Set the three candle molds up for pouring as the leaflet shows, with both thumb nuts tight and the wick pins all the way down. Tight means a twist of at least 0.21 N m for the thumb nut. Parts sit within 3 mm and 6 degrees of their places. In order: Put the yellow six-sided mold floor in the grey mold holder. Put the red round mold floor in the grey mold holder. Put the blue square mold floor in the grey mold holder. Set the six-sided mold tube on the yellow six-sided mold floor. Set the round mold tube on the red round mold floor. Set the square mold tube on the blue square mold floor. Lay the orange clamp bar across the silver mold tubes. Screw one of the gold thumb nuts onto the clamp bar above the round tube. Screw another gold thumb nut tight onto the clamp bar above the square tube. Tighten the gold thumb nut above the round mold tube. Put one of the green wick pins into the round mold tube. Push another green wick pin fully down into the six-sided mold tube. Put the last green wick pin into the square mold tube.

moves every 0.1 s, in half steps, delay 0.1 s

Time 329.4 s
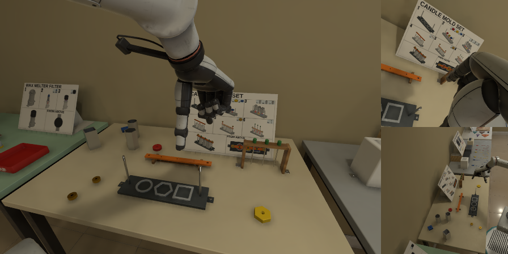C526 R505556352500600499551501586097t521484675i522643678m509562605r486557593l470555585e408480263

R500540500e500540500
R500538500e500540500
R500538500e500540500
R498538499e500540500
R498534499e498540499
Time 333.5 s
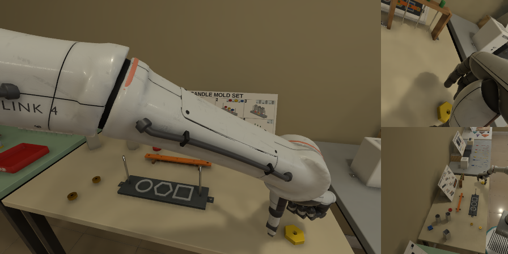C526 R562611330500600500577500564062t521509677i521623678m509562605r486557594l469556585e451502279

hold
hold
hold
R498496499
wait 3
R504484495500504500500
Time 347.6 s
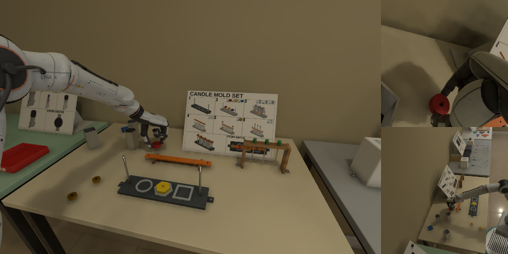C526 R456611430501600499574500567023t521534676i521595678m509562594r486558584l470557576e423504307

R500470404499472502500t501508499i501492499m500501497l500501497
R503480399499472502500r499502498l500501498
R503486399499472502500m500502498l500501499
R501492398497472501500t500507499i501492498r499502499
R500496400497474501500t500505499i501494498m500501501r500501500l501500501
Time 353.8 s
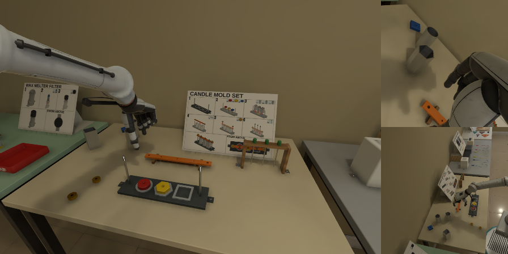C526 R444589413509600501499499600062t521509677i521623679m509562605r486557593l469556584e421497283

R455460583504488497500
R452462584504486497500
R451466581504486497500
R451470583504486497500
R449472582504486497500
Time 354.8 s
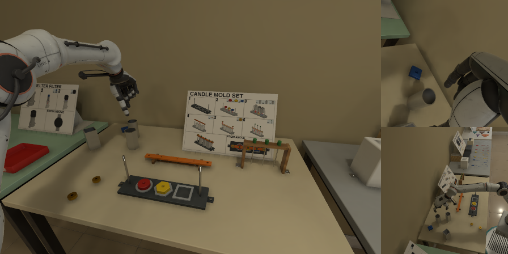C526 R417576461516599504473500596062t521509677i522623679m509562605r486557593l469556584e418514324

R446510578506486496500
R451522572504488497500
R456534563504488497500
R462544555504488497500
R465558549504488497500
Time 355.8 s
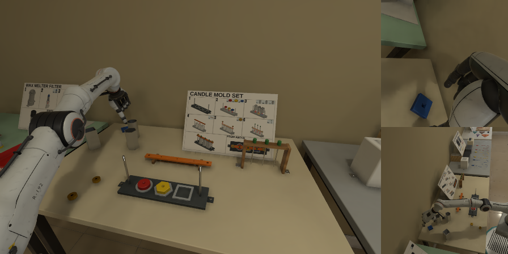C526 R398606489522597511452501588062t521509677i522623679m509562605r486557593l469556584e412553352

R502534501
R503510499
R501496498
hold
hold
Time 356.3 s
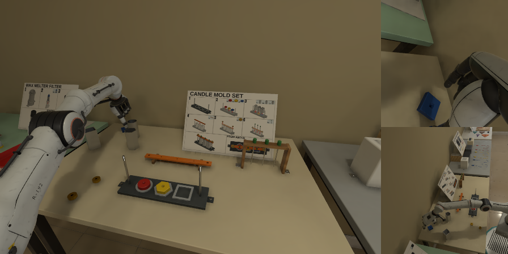C526 R398611490522597512450500587062t521509677i522623679m509562605r486557593l469556584e412552352

hold
R502496496
R501496494
hold
hold
R501496498
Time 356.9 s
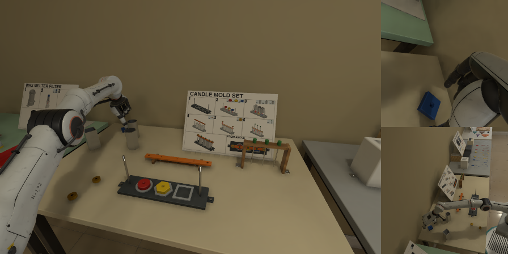C526 R398611489521597512450500587062t521509677i522623679m509562605r486557593l469556584e412551352

hold
R502504496t500504500i500498500
R500520496t500510500i500493500
R499530497500498500500t500511500i500491500
R497530496t500510500i500490500
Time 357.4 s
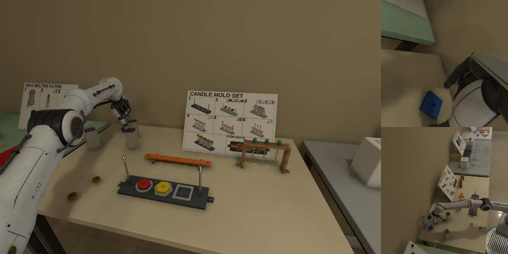C526 R398615489522597512450501586051t521517677i522617679m509562605r486557593l469556584e412551352

R500522496t500510500i500489500
R502510496t500509500i500488500
R501504498t500509500i500487500
Rt500510500i500493500
Rt500504500i500497499
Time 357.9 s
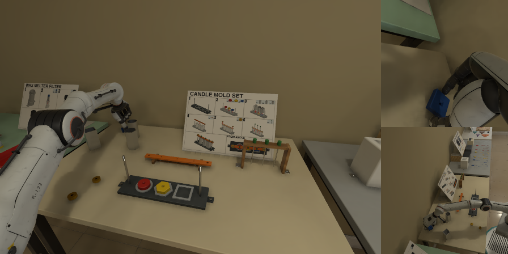C526 R398619489521597512449500586028t521531677i522600679m509562605r486557593l469556584e412551352

Rt501506499i501490498m500500499r500500499l501500499
Rt501515496i502479495m500500496r500500496l501500497
Rt502525493i503472492m500499495l501501496
Rt502527492i503473492m500500495r500500496l501501496
Rt502525493i503476493m500500495r500500496l501501497
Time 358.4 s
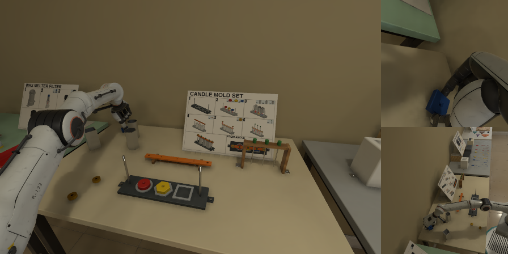C526 R398619489521597512449500586023t522534676i521595678m509561600r486557589l470557580e412551352

Rt501522495i503477494m500500496r500501496l501501497
R502488496t501520496i503479495m500500496r500501496l500501497
R502464496500502500500t501519496i503480495m500500496r500501496l500501497
R504436493500504500500t501517497i503483496m500500496r500501496l500501497
R508414484500508500500t501514497i502486496m500500496r500501496l500501497
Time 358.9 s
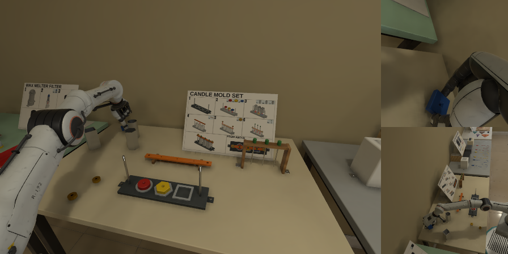C526 R398612489522597512451500587023t521534676i522595678m509562593r486558583l470558575e412550351

R517406475500512500500t500512498i501488497m500501497l500501497
R527406462500512500500t500510498i501489498m500501497r499502498
R536414449500512500500i501490498m500502498r499502498
R547422436498514499500
R554436426498514499500t501508498i502491498r500501499
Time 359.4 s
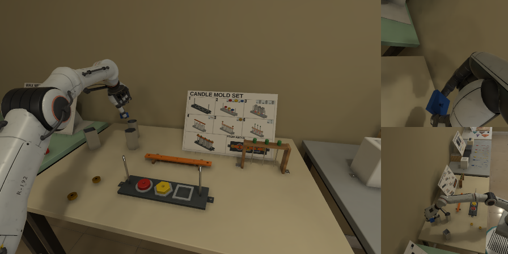C526 R406588478522597510461499592025t521533676i521595678m509564589r486560580l469560572e414529339

R559452420498512499500
R564464415498512499500t500507499i501492498
R564474415498512499500t500511498i501490498
R564482415496512498500t501516497i502486496
R565490414496514498500
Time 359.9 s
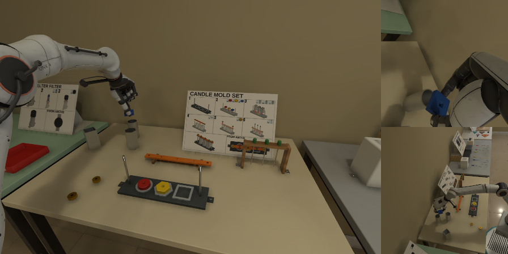C526 R423579455523597508472499596025t521533676i522595678m509564589r486561579l469560572e419509316

R565496412496514498500
R565500412496512500500t502517497i502485497
R565504414496512500500t502519496i502483496
R567510413496514498500i502482496
R566512414496514498500t501515497i502483496
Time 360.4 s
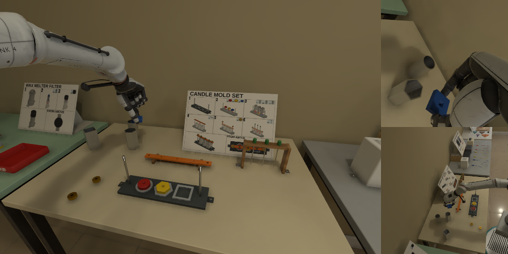C526 R440580432524597505484499599024t521534676i522595678m509564589r486561579l469560572e421499295

R566516414496512498500t501513497i502485496
R565518412498512499500t501512498i501487497
R565522414498514499500t501510498i501489497
R566524414496514498500i501490498
R565526418496512500500t501510498
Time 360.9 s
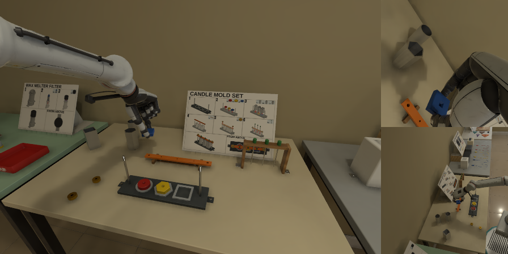C526 R457586408524597502496499600025t521533676i521595678m509564589r486561579l469560572e420496278

R563528417497512501500
R563530417496512498500t501509499
R563532417496512498500i501491498
R565536418498514499500
R565540418498514499500t500508498i501492498
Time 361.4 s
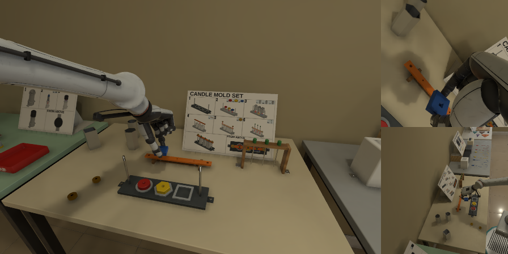C526 R474594385524597499508499600025t521533677i521595678m509564589r486561579l469560572e416496267

R561542421496512498500t500507499
R560544423496512498500i501493499
R558550426496514498500t501510498i501492498
R551552436498512499500t501512498i501491498
R539550452499508497500t500509498i501491498
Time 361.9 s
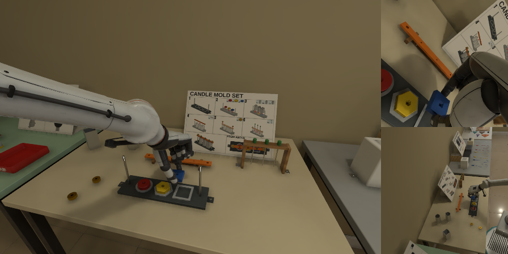C526 R489607365523597495520500598025t521533677i521595678m509564589r486561579l469560572e414496265

R524538469497506496500
R512522486
Rt501510498
Rt501511498i502490498
Rt501512498i502489498
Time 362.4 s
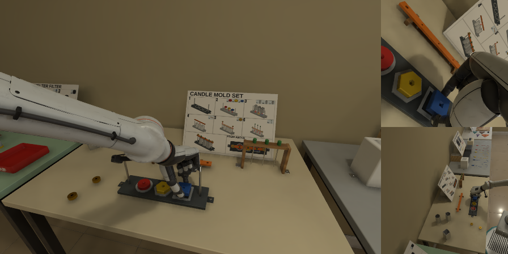C526 R492612361524597494522501598025t521533676i521595678m509564589r486561579l469560572e415496266

hold
hold
R499500502t501509499
Rt501508499i501490498
Rt501508499i501491498
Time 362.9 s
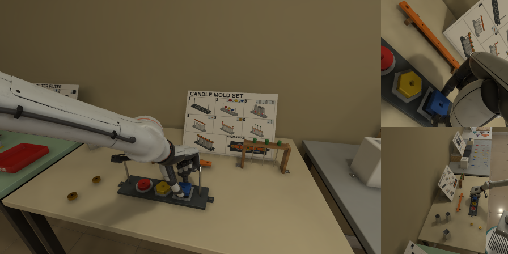C526 R492613362524597493522501598025t521532677i522595678m509564589r486561579l469560572e415496267

Rt501507499i501493498
Rt501506499i501494499m500500501
R498500499t500505499i500495499m500500502r500500501l501499501
R500502500t500508499i500493499r500500502l501499502
R499504502502502501500r500500501
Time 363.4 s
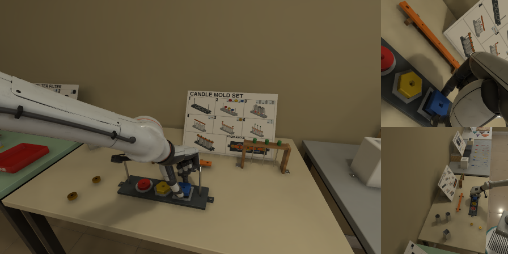C526 R492613362524597493522501598026t521532677i521595678m509564591r486560581l469559573e415496267

R499506502t500507499i501493498
R500508500t500505499i501494498
R501508498t500503499i501495499m500499502r500499501l500500501
R501508498t500505499m500499503r500499502l501499502
Rt501510498i502491498
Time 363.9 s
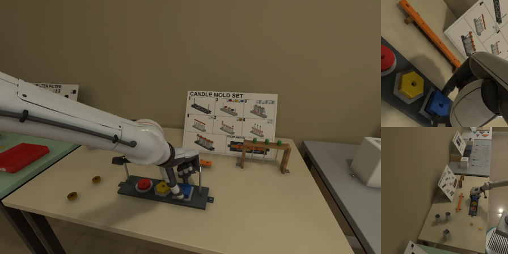C526 R492615362524597494523501597026t521532677i521596678m509563592r486560582l469558575e416496268

R500502500t501514497i502487497m500501500r499500499l501500500
Rt501513498m500501498r499501498l500501498
R498500499t501515497i501487497m500501497r499501497
Rm500500497l500501498
Rt501513498r500501498
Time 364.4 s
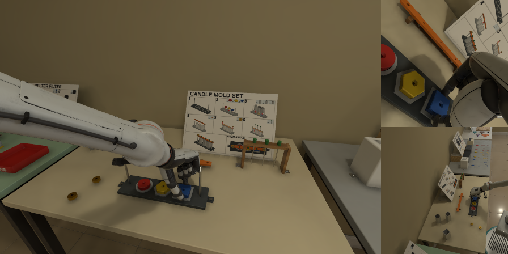C526 R492616362524597494523500597025t521533676i521595678m509564590r485560581l469559573e416496268

Rt501511498i502489497m500500499
Rt500504499i501495499r500501500
R501496498t500499500i500501500m500500501r500499501l500500501
hold
R500498500t500499500i500502500
Rt500498500i500502500
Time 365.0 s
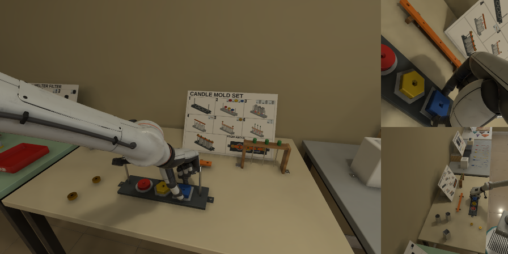C526 R492615362524597494523500597028t521531677i521597678m509564590r486560581l468559573e416496268

Rt500496500i500505500m500500501l501499501
Rt501493500i500509500m500499507r500497504l501498505
Rt501496500m500500508r500498509l500500505
Rt500499500m499500509l501498506
R501498498t500501500m499499508r500500506l500500504
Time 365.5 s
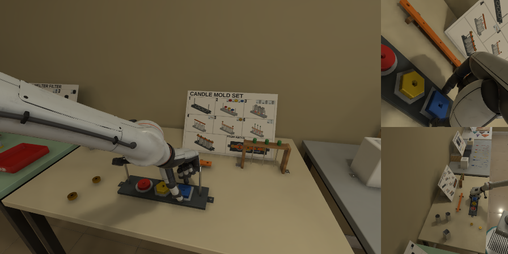C526 R492615362524597494523500597038t521525676i521606678m509563597r486557587l469558578e416496268

R500480500500502500500t500495500i500506500
R496456503t500489500i500511500m500500503r500500503l500500502
R487446514502508501500t500484500i500516500m500500502r500500503
R475448528503514504500t500485500i500515500
R467450540502516505500l501499501
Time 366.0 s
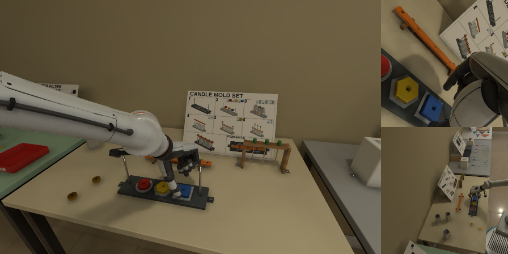C526 R490606364523597494527499596057t521513677i521620678m509562605r486557593l469557583e413496263

R458454549503518504500
R453460555503518504500l501499501
R448464561505518504500l501499501
R440466568504522506500
R434466577504524506500
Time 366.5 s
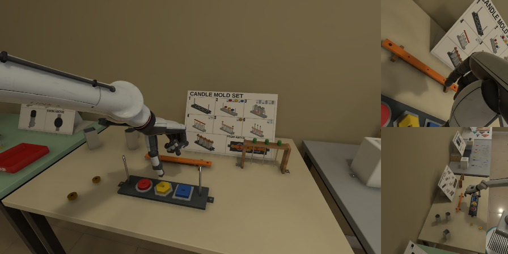C526 R477595379518598493544498590067t521506677i521627678m509562605r486557594l470555584e416496265

R433470578506522505500
R434476577506522505500
R433478578505522507500
R433480578505522507500
R433482578505522507500
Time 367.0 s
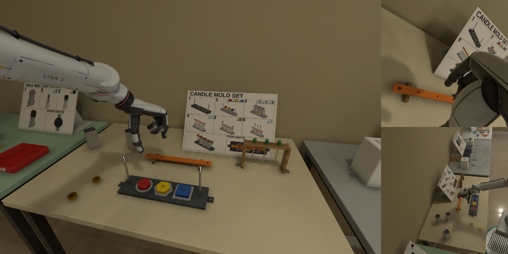C526 R458588402511599494563497578067t521506677i521627678m509562605r486557594l470555584e419496280

R434486577504522506500
R431490578505522504500
R431494578506522505500
R431496578505522507500
R434502577505522507500
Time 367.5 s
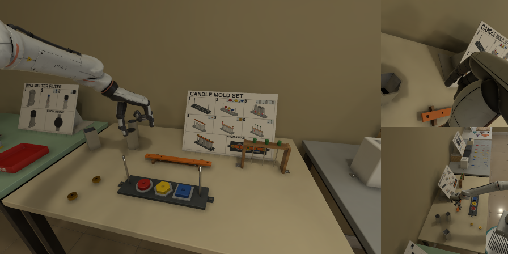C526 R439585424505600497579498561067t521506677i521627678m509562605r486557594l470555584e416502303

R434512575506520505500
R446522560505516504500
R465530539503512504500
R483524521503508504500
hold
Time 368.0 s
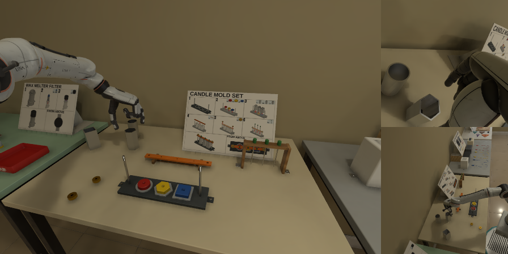C526 R425591441501600499588499547067t521506677i521627678m509562605r486557594l470555584e411511320

R501498498
hold
hold
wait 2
R500496496
hold
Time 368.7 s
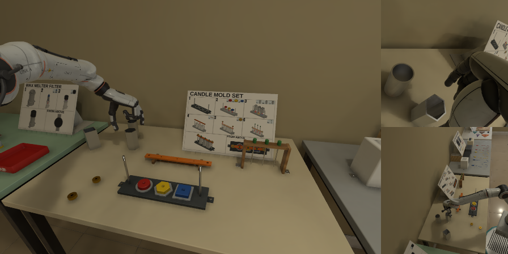C526 R424591441500600500588500547067t521506677i521627678m509562605r486557594l470555584e411511320

R502496496
hold
hold
R501518498t500504500i500497500
R501538498t500509500i500491500
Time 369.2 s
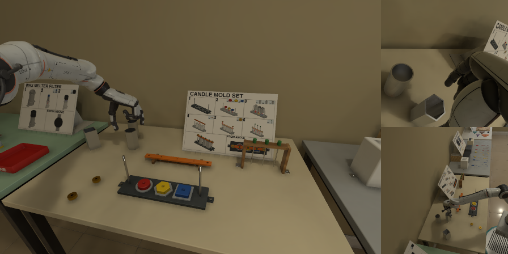C526 R425591441500600500588500547067t521506677i521627678m509562605r486557594l470555584e411511320

R500542496t500512500i500488500
R499530497t500512500i500488500
R499516497t500511500i500488500
R501508498t500510500i500488500
R502502496t500509500i500488500
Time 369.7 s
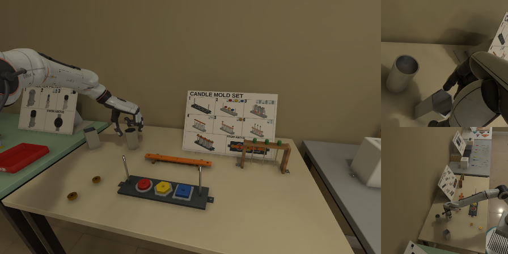C526 R424600441500600499588500547042t521523677i521609678m509562605r486557594l470555584e411512321

Rt500509500i500489500
Rt500509500i500495500
Rt500504499i500494499r500500499
Rt501517496i502480495m500500496r500500496l500501497
Rt503529492i505467490l501500496
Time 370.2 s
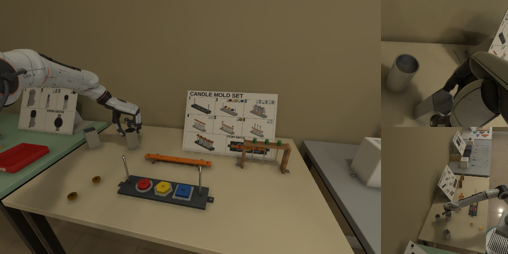C526 R424601441500600500588500547029t521530676i521600678m509562604r486557593l470555583e411512321

Rt503534491i505466489m500500495r500500496l501501496
R501496498t504537490i505463488m500500495r500500496l501501496
R501492498r500500496
R503476495500498500500m500500496r500501496l500501497
R506456487500494500500t503535490i504465489m500500496r500501496l500501497
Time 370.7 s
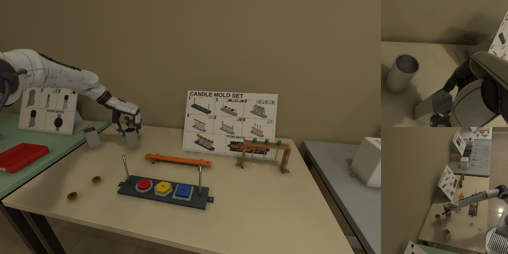C526 R425599441500600499588500547028t521531677i522598678m509562597r486557586l470557577e411512320

R521444466500488500500t503534491i504468490m500500496r500501496l500501497
R539446443500480500500t503532492i504469491m500500496r500501496l500501497
R549454426502476501500t503529493i504471492m500501496r499501497l500501497
R555464420502476501500t503528493i504473492r499501497l500501498
R557472416500474500500t503526494i504474493m500502498r499502498
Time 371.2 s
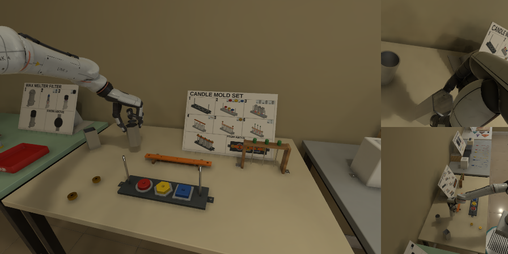C526 R435587426500600500578499563028t521531676i521598678m509563590r486559581l469559573e416501299

R557478415498474499500t502525494i503475493
R557482415498476499500i503475493m500501499r500502499
R558484413500476500500
R557488415499476502500t502524495
R558492413499474502500
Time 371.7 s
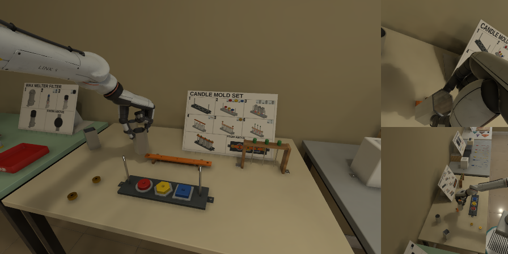C526 R450583402500600500560500580029t521531676i521598678m509564589r486561579l469559572e418496273

R558496413498474499500
R558498413498474499500t502525494
R554502417500476500500
R550506424500478500500
R549512426498478499500
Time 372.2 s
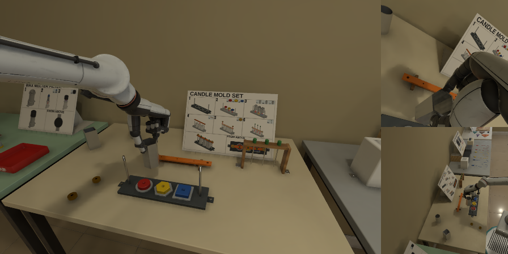C526 R465583379500600501539499592029t521530676i521598678m509564589r486561579l469559572e411497256

R550520429498478499500t502527494i503474493
R542530441498480499500
R526536460497484501500
R515528478496490500500
R506512492t502525494i504475493
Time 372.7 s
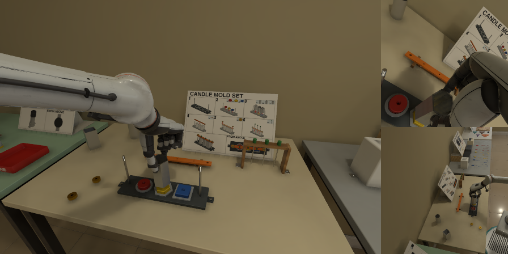C526 R474591366500600500524500597029t521530677i520598678m509564589r486561579l469559572e407497257

hold
hold
hold
hold
R500500500
hold
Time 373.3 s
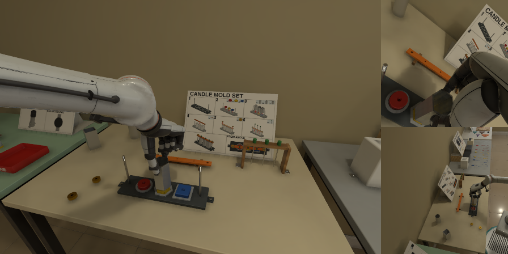C526 R475591366500600499524501597029t521530676i521598678m509564589r486561579l469559572e407497257

R498500499
hold
hold
hold
R500502500500498500500
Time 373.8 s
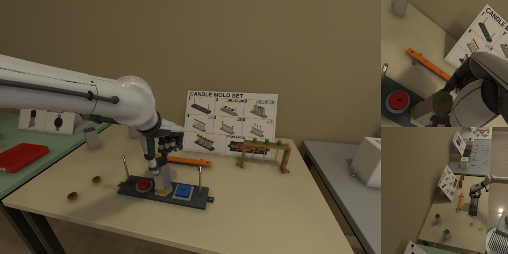C526 R474592366500600499524501597029t521530676i521598678m509564589r486561579l469559572e407497257

R500506500500496500500
R500508500502496501500t501526494
R500510500
R501512498
R501514498
